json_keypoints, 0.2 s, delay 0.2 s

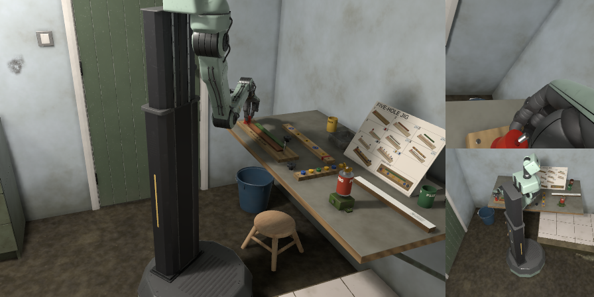R -100 627 58, -2 2 -100, -17 98 3, 28, tips 20 30 148, 32 78 150, 8 76 150, -13 51 67. Base. Camera 936 -1196 854, -50 75 -43, 83 56 2
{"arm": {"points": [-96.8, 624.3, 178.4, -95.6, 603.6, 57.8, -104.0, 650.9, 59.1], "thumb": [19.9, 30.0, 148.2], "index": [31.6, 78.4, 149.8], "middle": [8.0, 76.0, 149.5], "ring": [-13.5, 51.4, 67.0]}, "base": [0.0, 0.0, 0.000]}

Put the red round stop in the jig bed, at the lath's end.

{"arm": {"points": [-96.9, 623.4, 167.5, -96.9, 609.5, 47.1, -102.9, 643.7, 48.1], "thumb": [19.9, 30.9, 148.2], "index": [31.5, 77.3, 149.7], "middle": [8.0, 74.9, 149.5], "ring": [-13.4, 50.6, 67.6]}, "base": [-0.2, 0.0, 0.000]}
